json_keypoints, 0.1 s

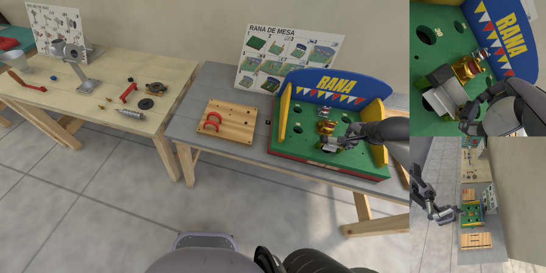R 445 -484 61, -6 -21 -98, 95 -30 1, 14, tips 13 20 104, 13 57 105, 6 38 53, -8 36 47. Base. Camera 122 0 529, 58 2 -82, 3 -100 0
{"arm": {"points": [451.7, -458.3, 178.4, 428.2, -478.6, 61.2, 460.9, -488.8, 61.4], "thumb": [13.1, 20.3, 104.3], "index": [13.1, 56.8, 105.4], "middle": [5.7, 37.7, 52.8], "ring": [-8.2, 35.6, 46.7]}, "base": [0.0, 0.0, 0.000]}

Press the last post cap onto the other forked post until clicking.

{"arm": {"points": [455.8, -442.6, 172.9, 435.3, -478.7, 59.9, 454.9, -484.8, 60.1], "thumb": [14.5, 33.0, 101.3], "index": [14.6, 44.8, 102.3], "middle": [5.7, 37.7, 52.7], "ring": [-8.2, 35.7, 46.6]}}
